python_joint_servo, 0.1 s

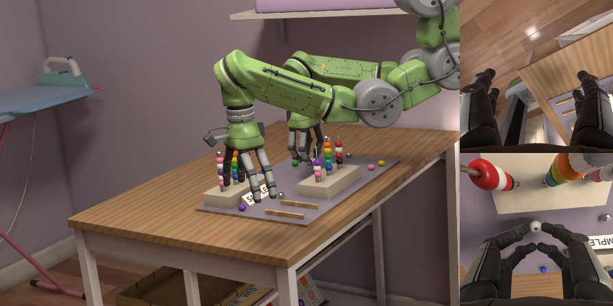R joints -21 -4 58 47 136 126 74, 508 -37 72, 1 0 -100, 13 99 0, 15, tips 18 -16 146, 18 15 146, -18 8 144, -18 -8 144. L joints 36 -15 71 60 112 157 -136, 409 435 157, 0 0 -100, 84 -54 0, 126, tips 18 74 147, 18 -74 147, -18 -74 147, -18 74 147. Torso joints 691. Base. Camera -433 1773 676, 53 -80 -27, -85 -52 -11
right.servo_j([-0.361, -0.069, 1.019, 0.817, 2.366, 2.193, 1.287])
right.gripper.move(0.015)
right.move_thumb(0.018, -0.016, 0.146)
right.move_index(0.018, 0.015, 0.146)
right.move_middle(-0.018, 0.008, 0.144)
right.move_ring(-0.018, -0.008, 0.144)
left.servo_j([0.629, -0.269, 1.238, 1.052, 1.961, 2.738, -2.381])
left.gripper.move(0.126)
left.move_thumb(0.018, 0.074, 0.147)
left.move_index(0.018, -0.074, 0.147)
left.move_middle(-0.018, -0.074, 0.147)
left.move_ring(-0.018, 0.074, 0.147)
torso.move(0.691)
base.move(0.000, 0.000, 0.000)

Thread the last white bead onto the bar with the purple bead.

right.servo_j([-0.435, -0.115, 1.178, 0.788, 2.275, 2.335, 1.044])
right.gripper.move(0.000)
right.move_thumb(0.018, -0.010, 0.144)
right.move_index(0.018, 0.006, 0.143)
right.move_middle(-0.018, 0.007, 0.144)
right.move_ring(-0.018, -0.007, 0.144)
left.servo_j([0.629, -0.268, 1.237, 1.053, 1.962, 2.738, -2.381])
